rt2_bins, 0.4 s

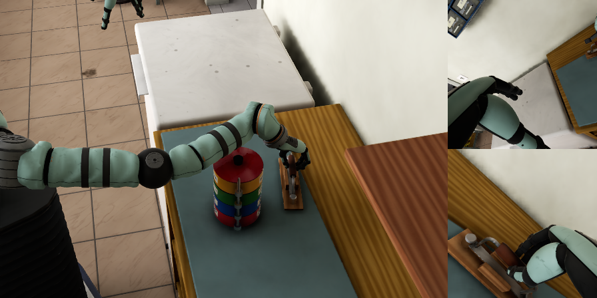R 709 -451 86, 0 0 -100, 82 -57 0, 13, tips 15 28 104, 19 53 104, 4 53 103. L 459 -67 427, 0 0 -100, -100 0 0, 81, tips 13 10 103, 18 -89 104, 3 -90 105. Base. Camera -45 -1180 1141, 42 58 -69, 81 -59 0

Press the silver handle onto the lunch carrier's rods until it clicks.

0 128 128 128 128 128 128 255 128 128 128 128 128 128 128 127 128 128 128 128 128 128 128 0 128 128 128 128 128 128 128 128 128 128 128 128
